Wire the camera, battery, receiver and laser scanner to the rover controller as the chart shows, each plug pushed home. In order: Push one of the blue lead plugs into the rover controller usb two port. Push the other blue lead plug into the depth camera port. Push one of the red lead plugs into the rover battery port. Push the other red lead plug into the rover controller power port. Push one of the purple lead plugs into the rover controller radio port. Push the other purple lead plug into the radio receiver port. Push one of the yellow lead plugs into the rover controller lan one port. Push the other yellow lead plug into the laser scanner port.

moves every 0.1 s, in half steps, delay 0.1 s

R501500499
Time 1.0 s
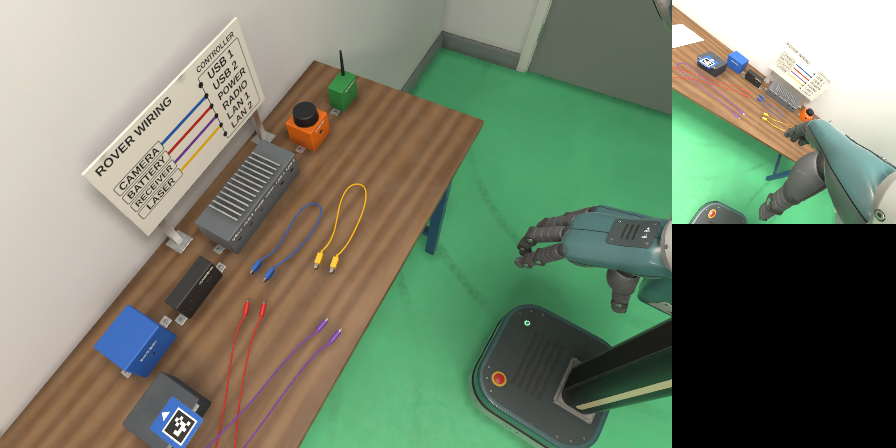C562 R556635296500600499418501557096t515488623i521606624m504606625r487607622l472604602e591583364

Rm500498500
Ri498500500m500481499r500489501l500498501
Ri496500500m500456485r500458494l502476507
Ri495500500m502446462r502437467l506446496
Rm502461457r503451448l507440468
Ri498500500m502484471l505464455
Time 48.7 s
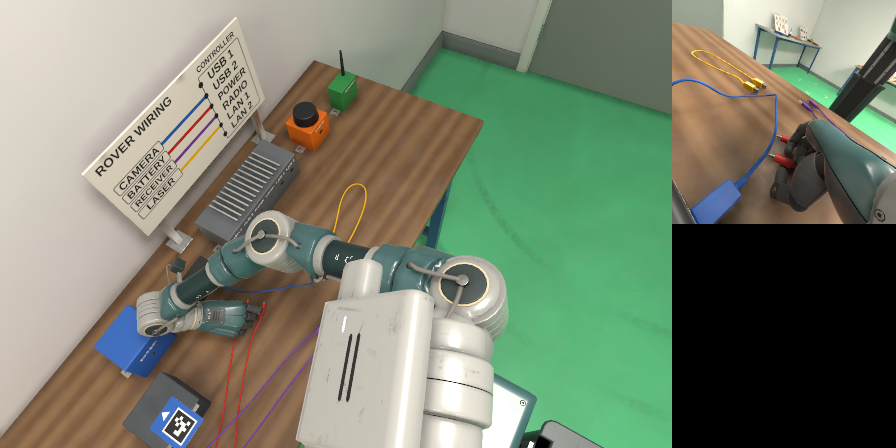C562 R421749327517594529598486486011t518528606i517566607m506543574r490540566l479539560e457672332

Ri501495500
Rt499502501i500495500
Ri500495500
Rt499502501i500495500
Rt500503500i501494499
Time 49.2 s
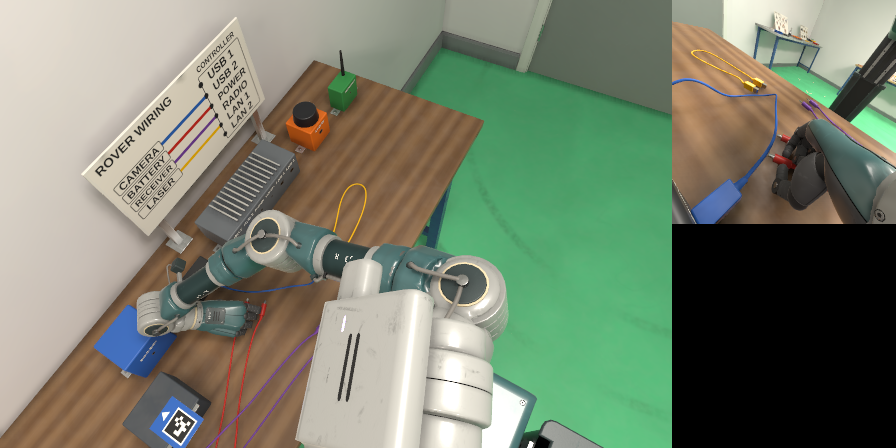C562 R421749327517594529598487486002t518533606i518558608m506543574r490540566l479539560e457672332

Rt500499500i500499499
Rt500501498i500497497m500500498r500500498l500500498
Rt500502498m500500497r500500497
Rt500503499i501496499m500500497r500500497l501500497
Ri501497499m500500497r500500497
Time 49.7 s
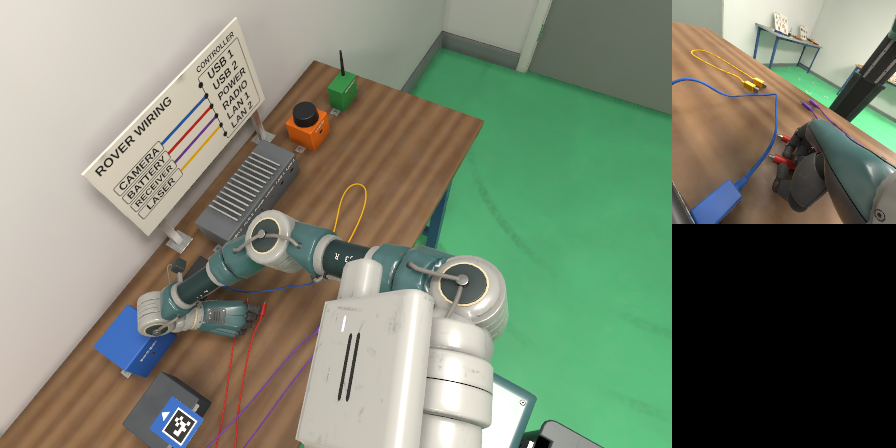C562 R421749327517594529598486486001t518534605i519557607m506543572r490540564l478539558e457673332

Rt500501500m500500497r500500497l501501498
Rm500500497l500500498
R501498499t500503499i500495498m500500497r500501498l500500498
R501488499t500507497i501492496m500501498l500501498
R500474497t501509496i502490495m500501498r500501498e496478504
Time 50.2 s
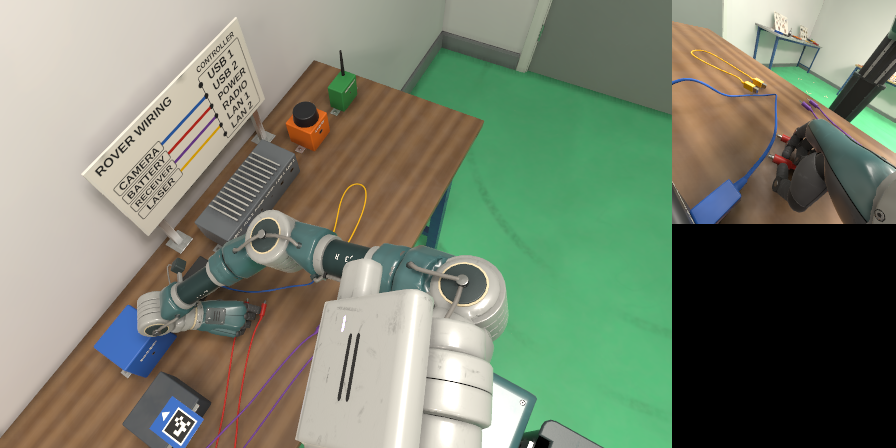C562 R421749326517594529598486486000t518534606i519556608m506543567r490541560l479540554e457673332

R500456494501498501500t500506497i501494497m500501498r500501498l500501498e493460510
R497446489500494506500t500504498i500496498m500501497r500501498e492444514
R488454472499478516500i500496497r499501498l500501498e490442510
R477468454497464527500t501505498i501495497e492446506
R470478442497456533500r499501498
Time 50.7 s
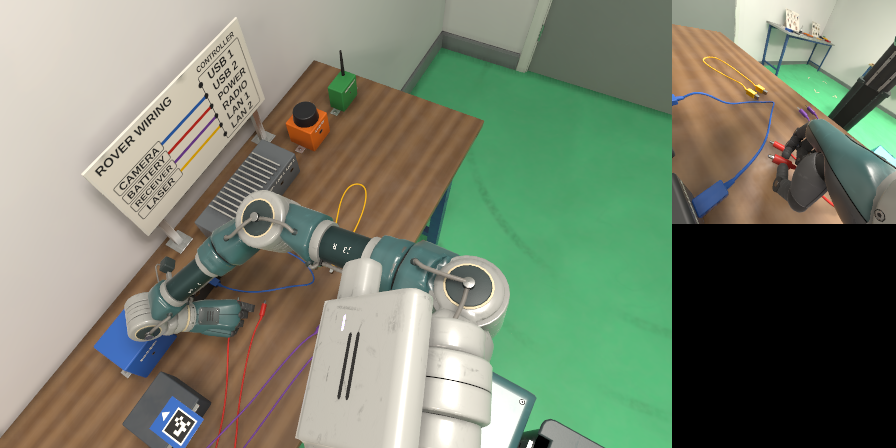C562 R418738323506595529600495497001t518534606i519556608m506545563r490542557l478541552e456661336

R467482442497452535500t501506497i501494497r500501499
R467484442493452537500t500504498i500495498e503476508
R467484442488452536500t500506497i501494497e506482511
R467482444486452533500t500507497i501493496e506484514
R467484444484452532500t500506497i501494496
